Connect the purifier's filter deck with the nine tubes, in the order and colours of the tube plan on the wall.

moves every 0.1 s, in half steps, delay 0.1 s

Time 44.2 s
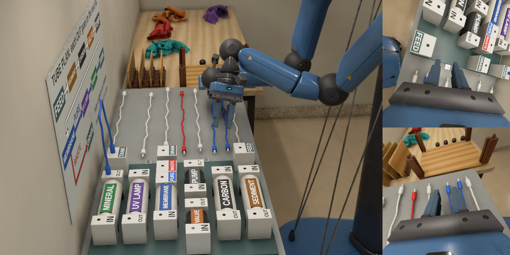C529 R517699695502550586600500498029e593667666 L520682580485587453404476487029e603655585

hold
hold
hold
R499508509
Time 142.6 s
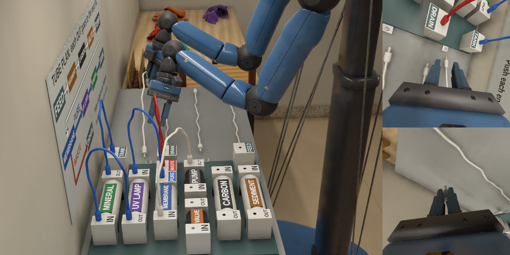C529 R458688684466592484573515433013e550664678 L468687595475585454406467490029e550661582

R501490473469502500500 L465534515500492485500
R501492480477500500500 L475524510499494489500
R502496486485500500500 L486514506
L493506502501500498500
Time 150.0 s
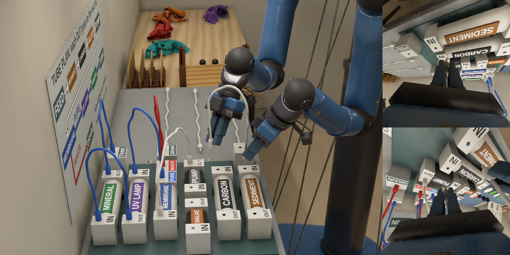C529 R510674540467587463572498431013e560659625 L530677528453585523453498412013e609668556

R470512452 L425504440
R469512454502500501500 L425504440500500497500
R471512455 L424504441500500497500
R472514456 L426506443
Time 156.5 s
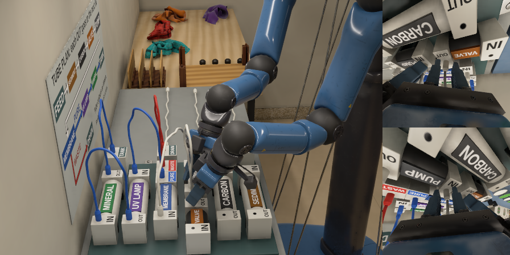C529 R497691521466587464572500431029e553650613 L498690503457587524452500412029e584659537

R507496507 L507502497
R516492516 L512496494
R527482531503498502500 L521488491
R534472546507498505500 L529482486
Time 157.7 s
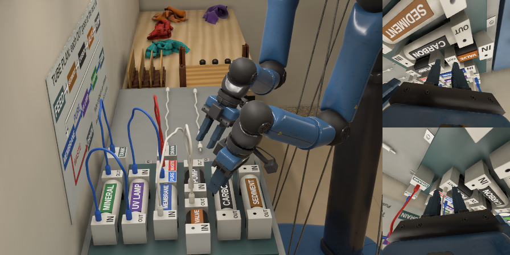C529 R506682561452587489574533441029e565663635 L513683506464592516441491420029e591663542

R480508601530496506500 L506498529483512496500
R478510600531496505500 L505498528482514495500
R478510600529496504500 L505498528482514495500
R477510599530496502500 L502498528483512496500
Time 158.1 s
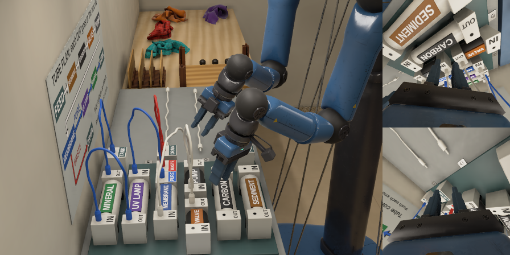C529 R502683580449586504574546452029e566666642 L514682512469595508434484427029e592664546

R477512599532496500500 L502498528485512497500
R477512599531498498500 L502496526483514496500
R477512599531498495500 L502496526483514496500
R476510596532496493500 L500496527482514497500
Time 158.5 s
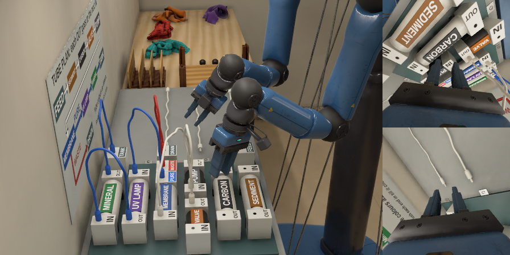C529 R496686605449583525576556467029e570668652 L514681519472596497425476438029e593665551

R476510596532496493500 L499496529482512497500
R478512597531498490500 L499494529484512498500
R478512597532498489500 L499492529484512498500
R478512597531498488500 L499492529481512499500
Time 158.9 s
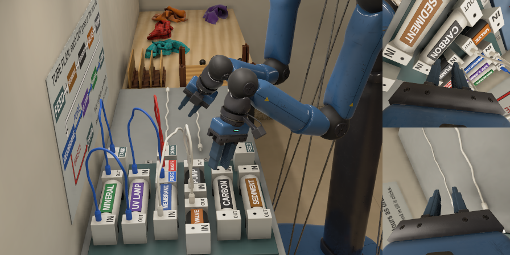C529 R492688624453579540580557481029e571668655 L514681524473596488420471448029e595666554

R478512597529498486500 L499492529481512499500
R476510596529500484500 L498490530483514500500
R478510597528500481500 L497488532483512500500
R478512597528500481500 L497486532483512500500
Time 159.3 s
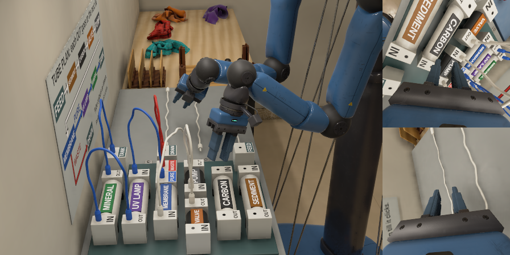C529 R486691649463572559588548496029e571668658 L514678532472593476415464462029e597667558

R478512597527500480500 L496484534483512500500
R476510596525500478500 L495484538483512500500
R476510596525502476500 L496482541482512502500
R478510597523502475500 L494478543482512502500
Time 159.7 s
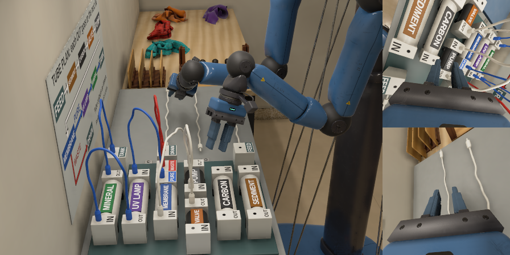C529 R481694671475564573594533504029e568668658 L513675540469589466412460476029e598667561

R478510597520502475500 L492476546482510502500
R476510596517502475500 L493476549482510502500
R479510593517502475500 L493476549483510503500
R481510582516502477500 L492476546486510502500
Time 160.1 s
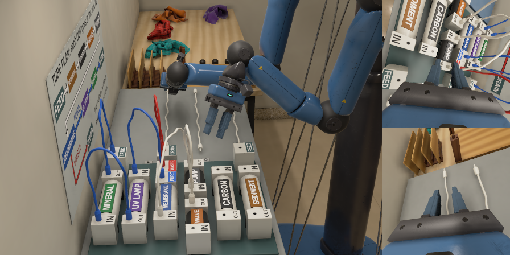C529 R477697692489556582599512505029e561667659 L511669550464583456411456489029e597666565

R485506560512502484500 L493482534490508503500
R488504538505502489500 L495490521493504503500
R493500517 L499496509
hold
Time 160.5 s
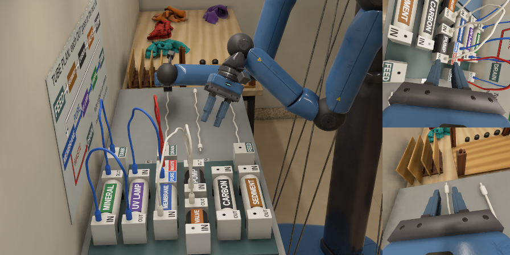C529 R474698704497551586600500504029e555666660 L510666557461578452412453497029e596666567

hold
R501500498
R499502502
R499510509502500501500
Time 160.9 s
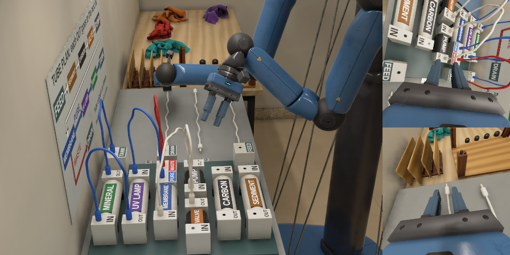C529 R474698704496551586600500504029e556666660 L510666557461579452412453496029e596666567

R497518518503502500500
R496530529503502500500
R496536537
R498534530
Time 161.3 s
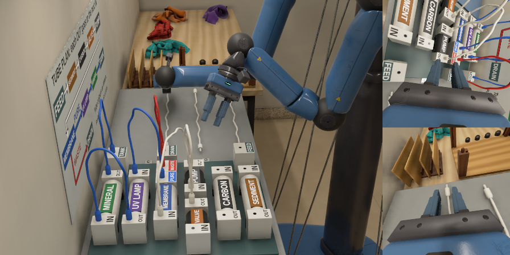C529 R473703709497550587600500503029e554665661 L510666557461579452412453496029e596666567

R498528523
R498518516
R500510510
hold
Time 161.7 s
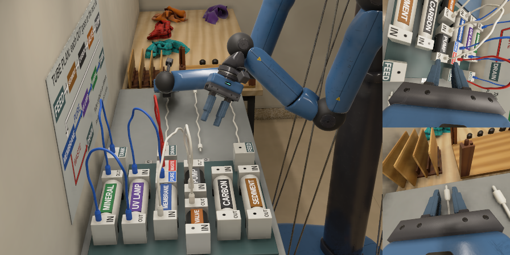C529 R473709714497550587600500503029e553665662 L510666557461579452412453496029e596666567

hold
R500500500500500500471
hold
hold
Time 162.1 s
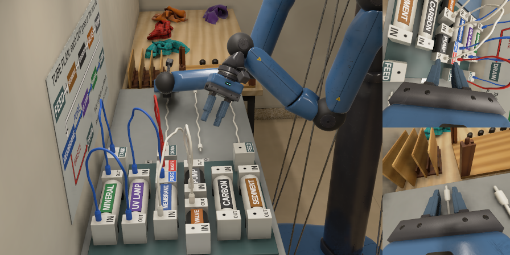C529 R473709715497550587600500503029e553665662 L510666557461579452412454496029e596666567

hold
hold
hold
R501498498
R501492498
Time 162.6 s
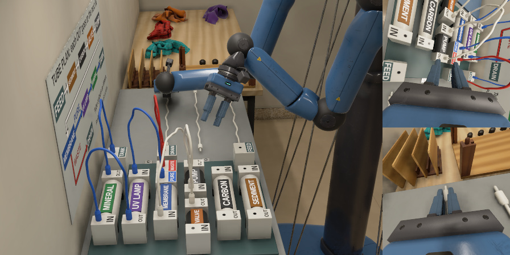C529 R473709715497550587600500503013e553665662 L510666557461579452412453496029e596666567

R503484500499502502500
R503478500495502504500
R501472498493504507500
R502476497486506512500
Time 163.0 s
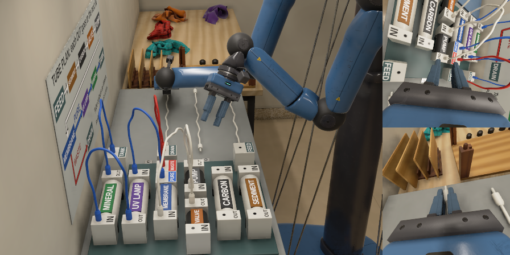C529 R473705714497553585600503502013e554666662 L510666557461579452412454496029e596666567

R502480497480508518500
R502484497475510522500
R501486496474510523500
R501486496475510522500
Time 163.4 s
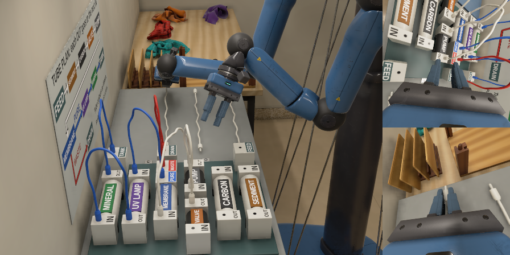C529 R473701713493566575598518493013e557666663 L510666557461579452412454496029e596666567

R502488494475510522500
R502488494475510522500
R501486496475508522500
R501486496474508523500
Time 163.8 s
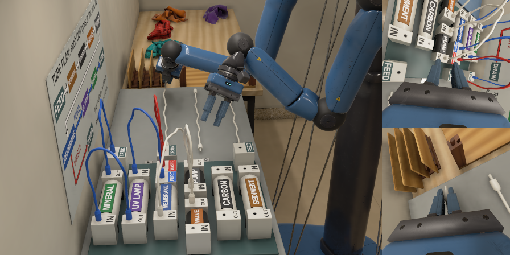C529 R473698712487577563594530482013e559667664 L510666557461579452412454496029e596666567

R502486497474510523500
R502486497475510522500
R501486496475510522500 L500500503
R502488494475510522500 L495506511501500498500
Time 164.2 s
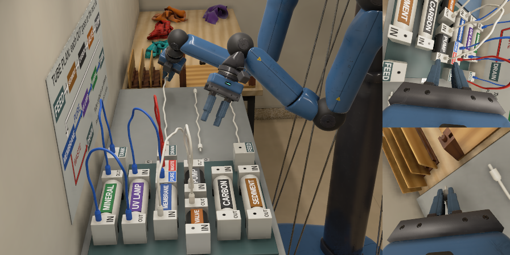C529 R474695711476585546584542467013e563667666 L510666557461579452412453496029e596666567

R503488492473510520500 L487512522501498496500
R501488488471508516500 L476522542500496493500
R500488483469506512500 L464530558500496493500
R502490477468504507500 L459536569501496491500
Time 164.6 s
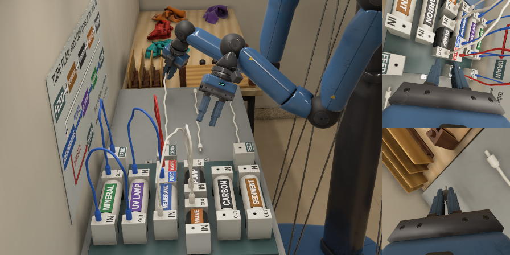C529 R474693709467589531577544454013e564668666 L506670564465580452410457494029e592665569

R501490471467502501500 L456538572501496491500
R500490468466502500500 L456538572501496491500
R500490468464504499500 L458538573504494491500
R500488468464504499500 L457538575504494491500
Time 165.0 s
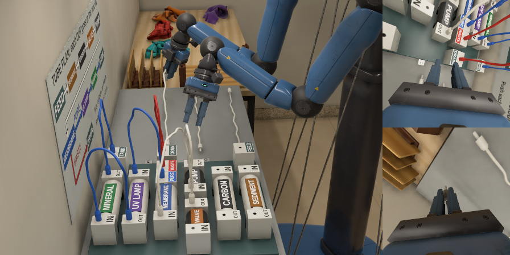C529 R474691702466594509574532442013e562667668 L496679580472583451407464491029e582660577

R501488467464502499500 L455538574501496491500
R501490467463502501500 L455538574503496490500
R502490470464502502500 L456538572504496491500
R502490470467502501500 L459536569503496492500
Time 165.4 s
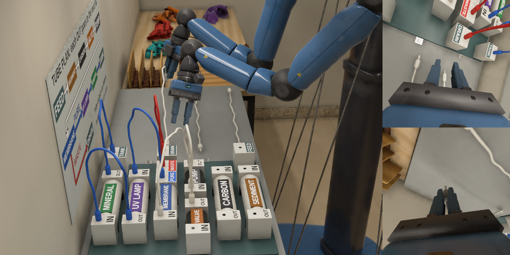C529 R474688694466592480573513433013e559666672 L485689599482585451405472486029e565648589

R502490472471502499500 L463534562503496492500
R502492480477500498500 L472524546503498495500
R500496486484500501500 L481514531502498497500
L490506515
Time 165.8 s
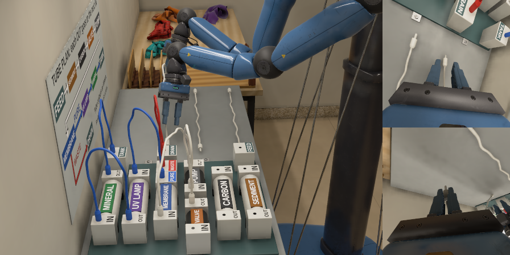C529 R475686689465587465572501431013e559666673 L479694609488586451404477483029e555634597

R501498498498500499500
L501500498
hold
hold
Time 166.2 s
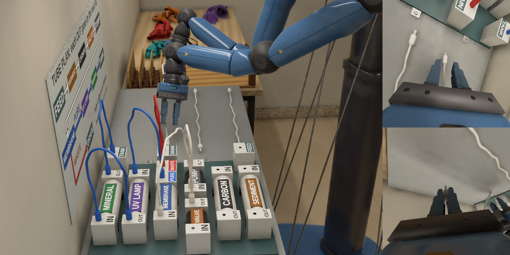C529 R475686689466587464572500431013e558666673 L479695610488587452404477483029e554633598

hold
L499510494500498500500
L496522488500496500500
L494534481502496501500
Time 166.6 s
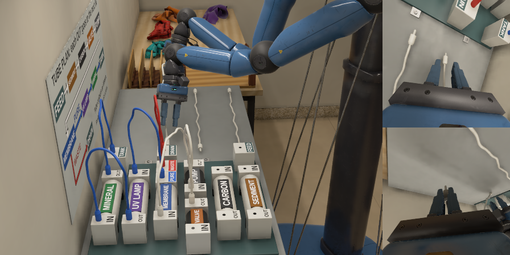C529 R475686689466587464572500431013e558666673 L478697608488587451405477481029e553633597

L495542477502496501500
L497540480
L496530488
L497520493
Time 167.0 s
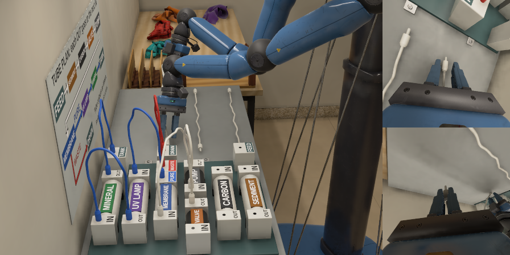C529 R475686689466587464572500431013e558666673 L477705604489587452405477479029e551631596

L500512497
L501506498
hold
hold
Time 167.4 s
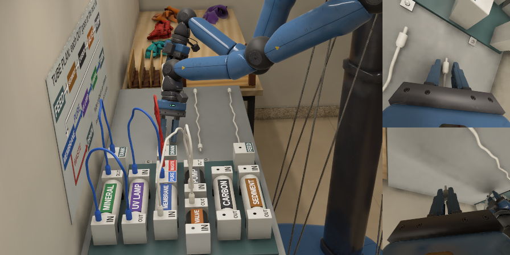C529 R475686689466587464572500431013e558666673 L477707604489587452405476479029e550630597

L500498500500500500471
hold
hold
hold
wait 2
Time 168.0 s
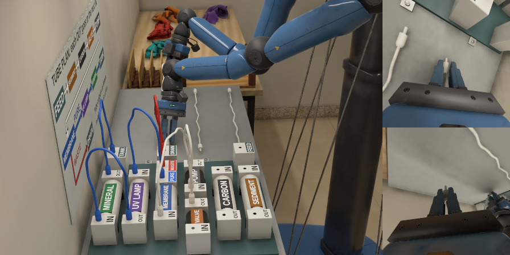C529 R475686689466587464572500431013e558666673 L477707604489587452405476479013e550630597

hold
hold
R503498492 L500496500
R506498477 L501488498
R513496458 L503474495
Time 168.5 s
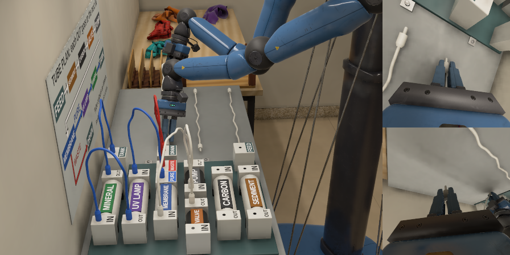C529 R475686688466587464572500431013e559666672 L477706604489587452405476479013e551631596

R520492433500498500500 L509458487
R524490414498496499500 L516448474
R528490405500496497500 L523442460501498498500
R529490403500496497500 L531442449
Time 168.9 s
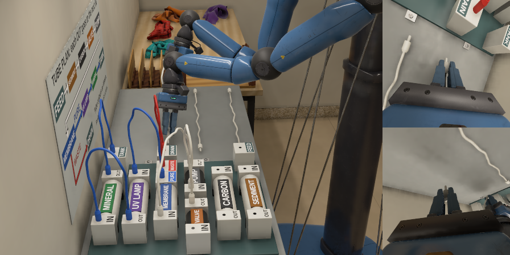C529 R478685675467587464573500432013e565668667 L479698601489587452405476480013e556638593

R528490402500496497500 L536446442501498498500
R526492404498496499500 L538452439503498502500
R526492404498496499500 L538458436507498507500
R529490403500496497500 L538464432509498511500
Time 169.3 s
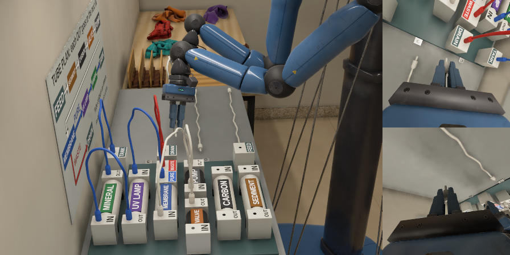C529 R485683651470588463575498434013e574669662 L487685587488589455406476477013e567652581

R528490402500494497500 L540468430512500514500
R528490402 L540472430516498516500
R528492402498496499500 L537476431518494515500
R528492402500494500500 L536480432520492514500
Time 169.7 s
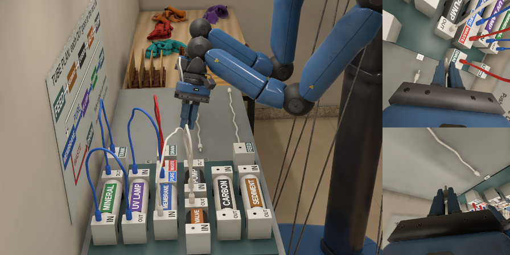C529 R492681629472588463577497436013e577669662 L496679572478591466409468473013e579660571

R526490404501494498500 L535482434520488514500
R526490404500496497500 L531486439522486513500
R526492404498496499500 L528490444525486510500
R526492404500494500500 L525492447526486508500
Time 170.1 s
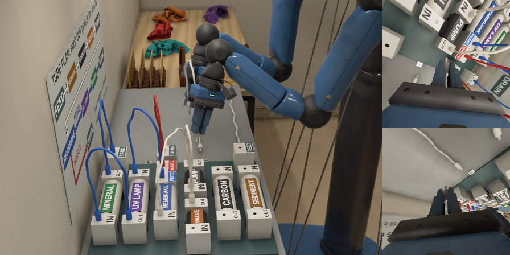C529 R498679607474589462579497439013e573668660 L503675558471593479416465459013e587664563

R525490402501494498500 L523492450526486508500
R526490401500494497500 L521492453526486508500
R525490402498494499500 L520494455526486508500
R524490404500494500500 L516494453527486507500
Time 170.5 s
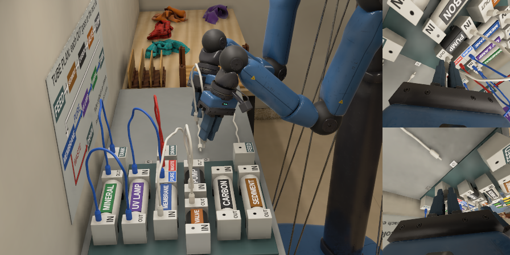C529 R503678587476589462581497442013e568668654 L508673548467594493422469445013e591665559

R525490402500494500500 L515496452525488506500
R525492402500494500500 L512498448525488506500
R523492401500492500500 L512498442528490505500
R523490401500492500500 L508498433527492504500
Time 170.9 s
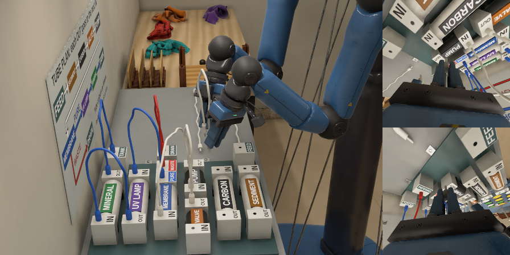C529 R508676565478590461584497446013e562665642 L511673537462592509430478432013e594666553

R522490403500494500500 L503500426524492505500
R520492402500492500500 L497502422519496504500
R520494402499492502500 L492504418516498502500
R519494401497492500500 L484508418513500499500
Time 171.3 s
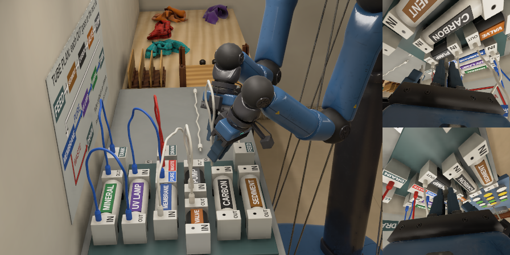C529 R514674540480590461587498451013e558658624 L511673518458587526434490426013e590663542

R518494402497490500500 L479510419508502496500
R516496401499488502500 L477510418505504496500
R513500402499488502500 L476512419503504495500
R510506402496486502500 L473514420502504494500
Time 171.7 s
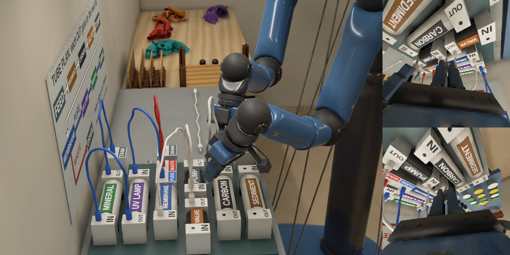C529 R517673521482589459590498457013e556651613 L507675502460586532432497426013e584658532

R506512401495482504500 L471516420501502496500
R498522413495482504500 L473518427
R494536429493482503500 L476524437498500499500
R493540451494484501500 L482526456
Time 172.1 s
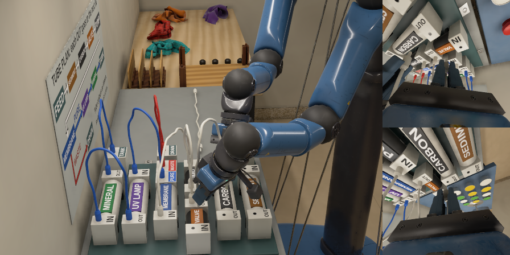C529 R518678497486588454595499470013e553637597 L501679483464586535431500428013e575646518

R491534474494490501500 L490522476
R493522493 L496514492
L498504499
R499500502
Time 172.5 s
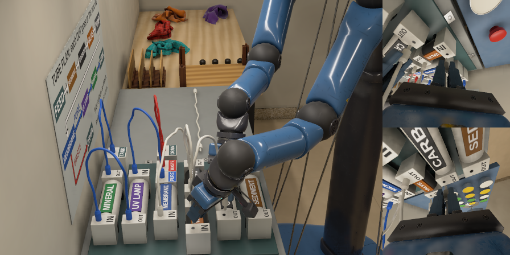C529 R517684492489587451597499476013e552634595 L499684478464587535431500428013e574644516

hold
hold
hold
hold
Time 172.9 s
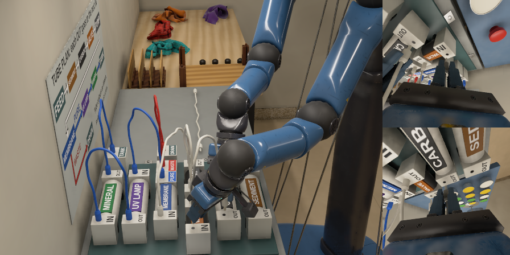C529 R517684492489586451597499476013e552634595 L499684478464587534431500428013e574644516

R499498502
hold
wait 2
R500504500502498501500 L500504500
R500510500 L500510500
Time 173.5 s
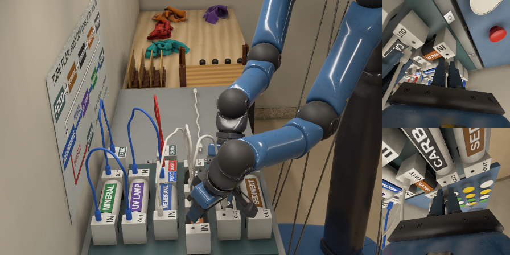C529 R517684492489586451597499476013e552634595 L499684478464587534431500428013e574644516

R499514502 L500514500
R499516502499500502500 L500518500
R499520502 L500520500
R502520501 L500518500
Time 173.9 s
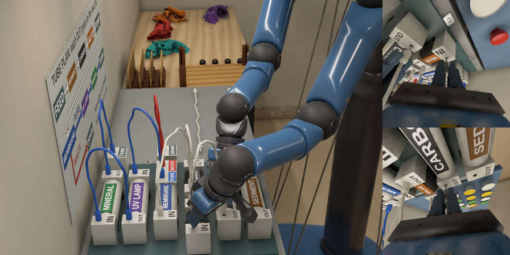C529 R517688492488586451597500477013e552634595 L498688478464587535431500428013e574644516

R502516501 L501516498
R500518503 L503518500500500500500
hold
hold
